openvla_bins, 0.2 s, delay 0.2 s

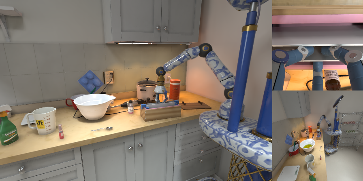R 187 101 1155, 2 96 28, -97 -5 25, 16, tips 0 -16 147, 13 8 146, -15 9 147. Base. Camera 497, -1 -97 -25

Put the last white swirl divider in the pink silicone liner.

128 114 125 128 128 128 64 128 119 128 139 133 128 120 132 128 128 128 128
